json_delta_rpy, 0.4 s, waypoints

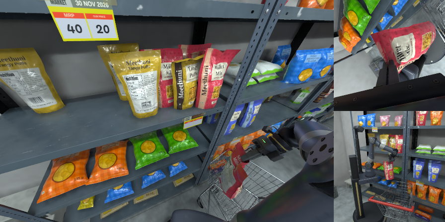R 349 -94 1161, -14 57 -81, 19 -78 -59, 2. Base. Head 13 38. Camera 25 173 1613, 77 18 -61, 23 -97 0

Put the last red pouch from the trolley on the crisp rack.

{"arm": {"position": {"x": -2.3, "y": 116.1, "z": 42.3}, "rotation": {"roll": -0.6, "pitch": -0.1, "yaw": -13.4}, "grip": 0.00}, "head": {"pan": -0.1, "tilt": 0.0}}
